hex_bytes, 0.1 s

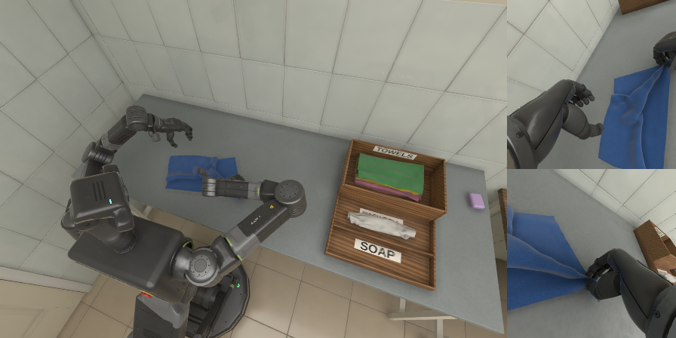R -148 974 511, 1 100 1, 72 -2 69, 3, tips 14 40 123, 21 58 125, 4 57 125, -13 54 122, -28 55 109. L -368 797 663, 0 100 0, -82 0 -58, 52, tips 15 -13 125, 21 -80 126, 4 -80 125, -12 -81 122, -27 -83 109. Base. Camera 1010, -6 84 54, 100 7 0

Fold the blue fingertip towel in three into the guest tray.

8037FB7FE800800800FFF8008008008008008008008008008008008008008008007FD8067FF8008008007618008008008008008008008008008008008008008008007EA7887E7
